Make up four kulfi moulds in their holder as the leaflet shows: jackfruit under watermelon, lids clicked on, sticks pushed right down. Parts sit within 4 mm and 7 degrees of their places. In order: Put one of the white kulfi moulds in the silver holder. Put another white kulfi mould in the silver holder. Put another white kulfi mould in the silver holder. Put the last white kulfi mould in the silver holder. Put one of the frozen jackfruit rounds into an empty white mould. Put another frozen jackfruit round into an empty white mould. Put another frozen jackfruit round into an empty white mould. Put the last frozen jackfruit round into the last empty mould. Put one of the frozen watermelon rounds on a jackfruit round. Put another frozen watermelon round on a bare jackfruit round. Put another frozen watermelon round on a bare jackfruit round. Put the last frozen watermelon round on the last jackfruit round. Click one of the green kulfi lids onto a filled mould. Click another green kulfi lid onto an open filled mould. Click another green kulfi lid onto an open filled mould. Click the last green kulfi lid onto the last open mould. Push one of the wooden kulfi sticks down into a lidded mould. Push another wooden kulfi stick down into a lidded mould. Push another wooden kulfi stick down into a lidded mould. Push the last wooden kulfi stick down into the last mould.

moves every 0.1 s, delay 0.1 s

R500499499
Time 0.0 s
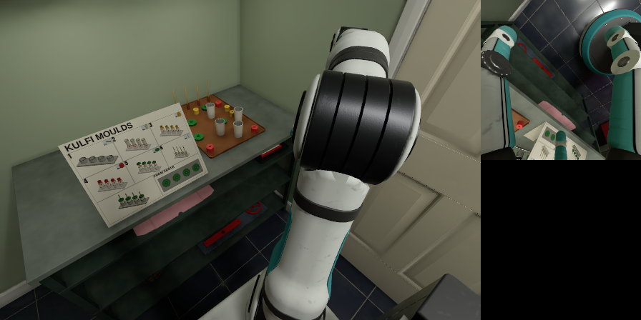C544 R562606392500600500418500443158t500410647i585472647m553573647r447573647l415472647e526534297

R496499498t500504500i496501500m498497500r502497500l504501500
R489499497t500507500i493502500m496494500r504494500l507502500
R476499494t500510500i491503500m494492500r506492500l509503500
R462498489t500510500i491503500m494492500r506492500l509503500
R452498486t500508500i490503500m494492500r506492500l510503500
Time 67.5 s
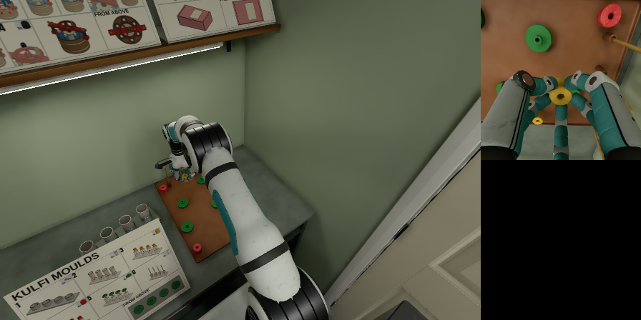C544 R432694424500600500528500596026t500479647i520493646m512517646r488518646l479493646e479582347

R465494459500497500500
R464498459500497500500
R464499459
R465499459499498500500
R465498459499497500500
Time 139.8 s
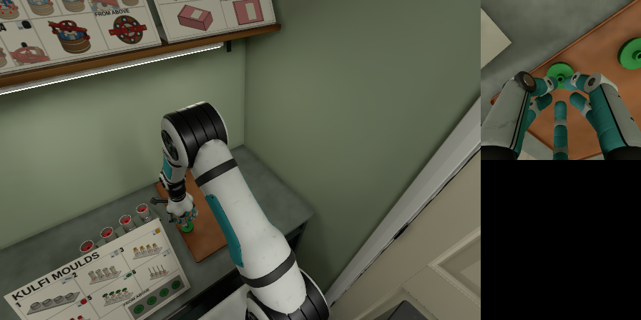C544 R442710380499600500581501559025t500480647i519494647m512517647r488516647l481494646e479564333

hold
hold
hold
R500503500500499500500
R500508500
R500514500499500499500
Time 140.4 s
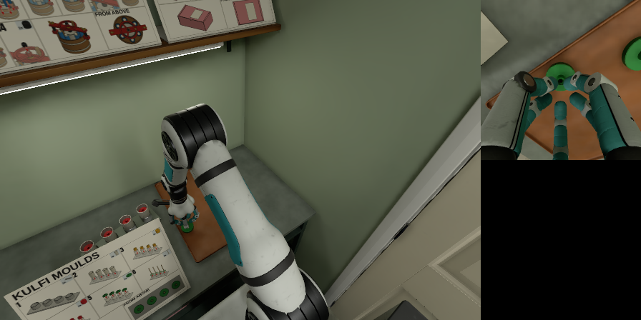C544 R442712380499600500580500560025t500480647i519494647m512517647r488516647l481494646e478566334

R501517500
R501515500
R501510499
R502505499
hold
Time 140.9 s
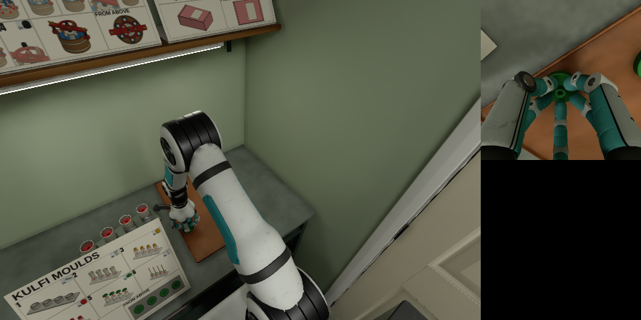C544 R442720380501600499580500560025t500480647i519494647m512517647r488516647l481494646e475571337

hold
Rt500502500i498501500m499499500r501499500l501500500
Rt500506500i495502500m497496500r503496500l504502500
Rm495493500l508503500
Rt500506500i495502500m497496500r504496500l504502500
Rt500505500i495502500m497495500r504496500l505501500
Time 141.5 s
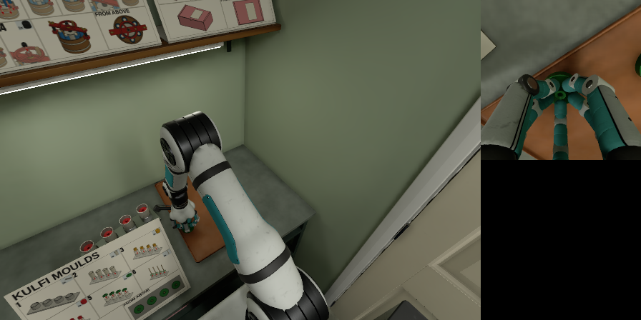C544 R442720380500600499580500560015t500485647i515495647m509513647r490513647l485495647e475571337

Rm500499500r503496500l500500499
Rt500503498i496501497m497495497r503496497l506502497
Rt500504496i495502495m495494495r504495495l507503495
Rt500504497i496501496m496495496r503496496l506502497
Rt500503498i497501498m497497497r502497497l504501498
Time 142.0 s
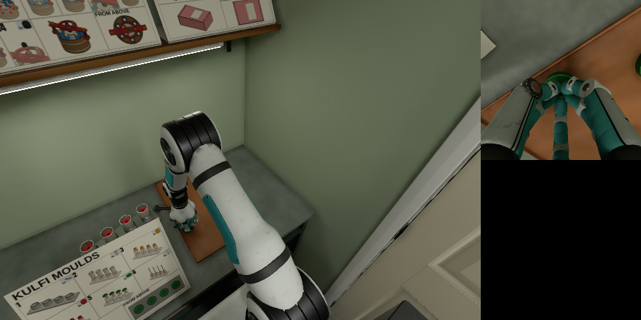C544 R442720380500600499580500560011t500487646i512496646m508511646r492511646l487496646e475571337

Rr502497498
hold
hold
R501491500
R500483500
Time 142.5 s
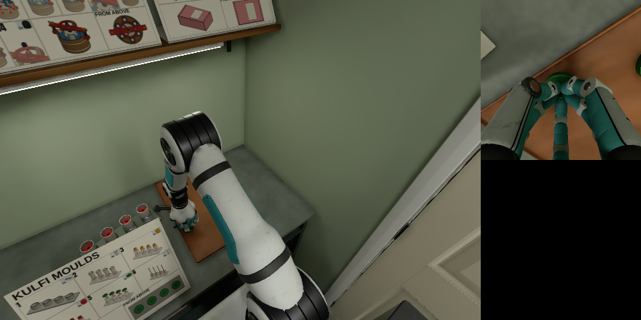C544 R442720380500600499580500560011t500487646i513496646m508511646r492512646l487496646e475571337

R496476500
R490471501
R476468504500499500500
R463467505
R457469505499498500500
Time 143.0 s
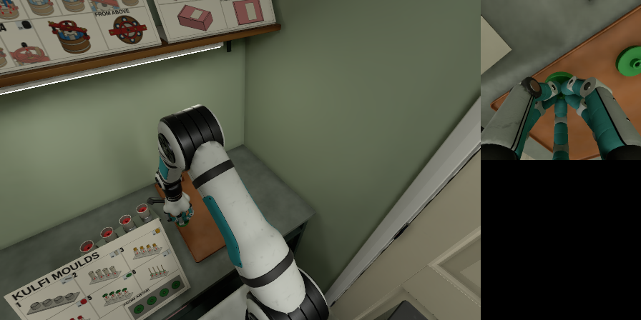C544 R436707381500600500580500560011t500487646i513496646m508511646r492512646l487496646e476565332

R454472502
R452477497500499500500i497500499m496497498r502496498l503502498
R450483492500499500500
R450489488499498500500
R449493485
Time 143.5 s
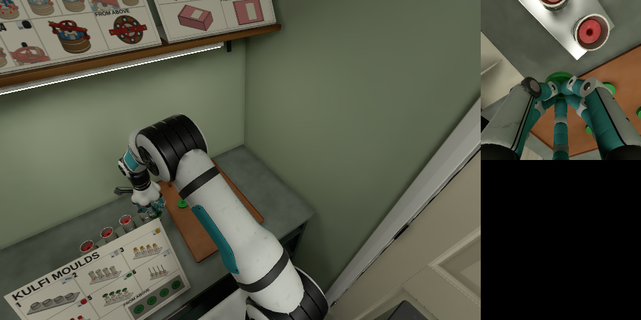C544 R407693380501600499578500562011t500487646i513496646m508511646r491512646l487496646e466569326

R449497483500499501500
R450499481500499501500
R452499478500498500500i496501498m496496497l505503498
R454500475
R456501470500499501500t500504498r503496497
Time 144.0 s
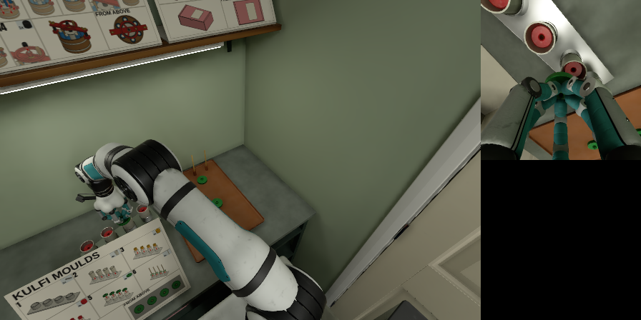C544 R379692370502600498576500565011t500487646i512496646m508511646r491512646l487496646e453583321

R459501467499499501500
R464502465
R469502466500499501500
R478501474
R487500484500499501500
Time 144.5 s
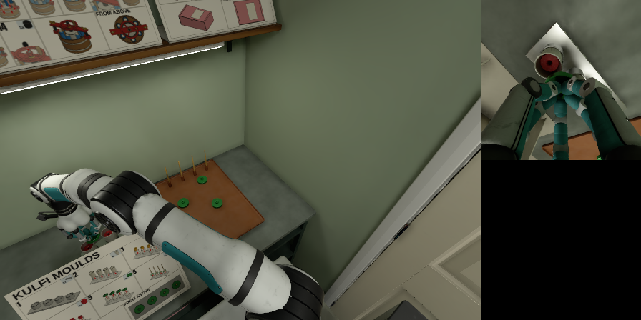C544 R358694352501600498575500566011t500488646i512496646m508511646r491512646l487496646e444593314

R496500493
R500499498
hold
hold
R502504500499500500500
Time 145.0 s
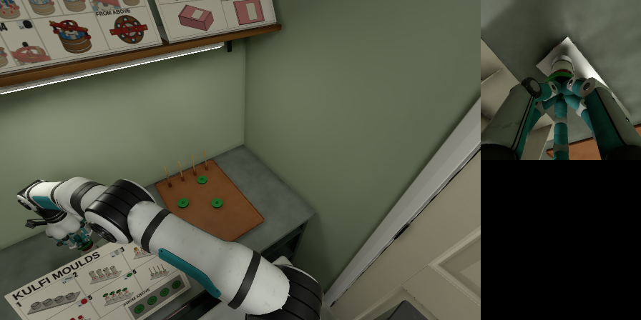C544 R356694349501600498575501566011t500488646i512496646m508511646r491512646l487496646e443595313

R502510501
R502513501499500500500
R502511500
R502509500
R502508500
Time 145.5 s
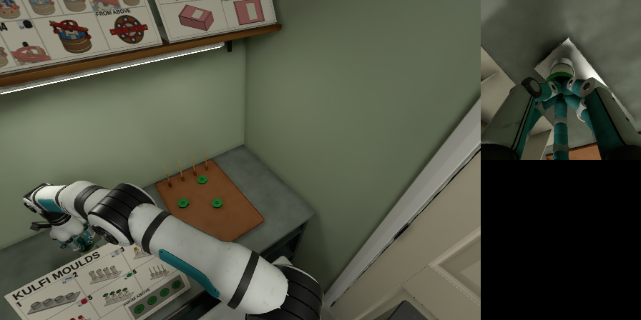C544 R356700350501600496575502566011t500488646i512496646m508511646r491512646l487496646e442599314

hold
R501500499
Rm495496498l506503497
hold
hold
R502503499
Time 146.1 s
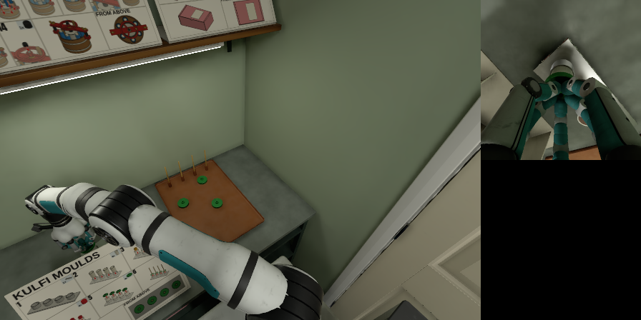C544 R356701350501600496575502566011t500488646i512496646m507511646r491512646l487496646e442600314

R502505499
R502508499
R502510499
R502512499
R502513499i495502497m497495497l506502497
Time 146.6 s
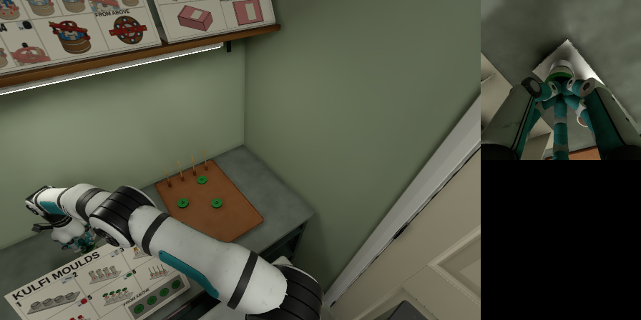C543 R355702350501600497575502566010t500488646i512496646m507511646r491512646l486496646e441601314

hold
hold
R503510499
R503506499
R503502499
R503499499
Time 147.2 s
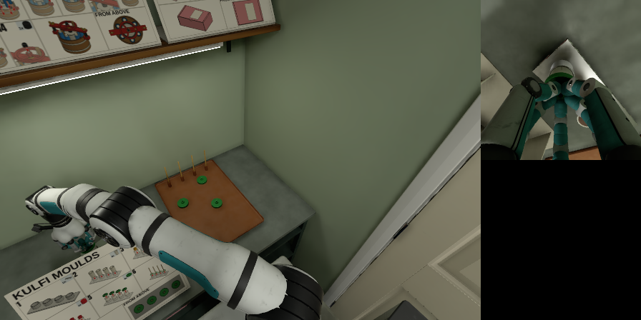C543 R355702350501600497575502566011t500488646i512497645m507511646r491512646l486496646e441601314

R502499499
R502499499
hold
hold
R502498500t500502499i497500499m497496499r503497499l504502498
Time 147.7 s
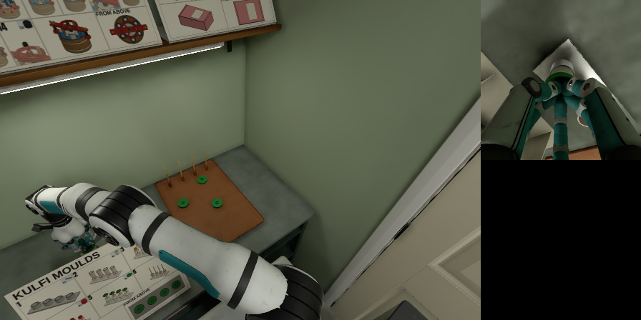C544 R356702350501600496575502566011t500488646i512497646m508511646r491512646l487496646e442600314

R502497500i498500499m498497499r502498499l503501499
Rt500501499i499500499m499499499r501499499l501500499
Rt500500499i500500499m500500499r500500499l500500499
Rt500499500m500501500r499501500l499500500
Ri501500500m500501500r499501500l499500500
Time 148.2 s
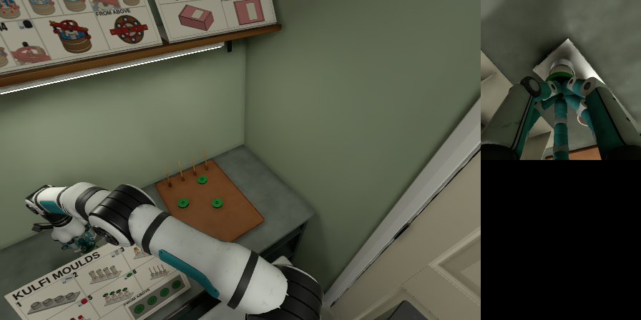C544 R356701350501600496575502566013t500487646i513496646m508512646r491513646l486495646e442599314

R501498499t500499500m501501500r499501500l499500500
Rt500497500i503499500m502503499r498502500l497499500
Rt500494500i505498500m503504499r497504500l496499500
Rm503504500l496499500
Ri504499501m502502501r499502500
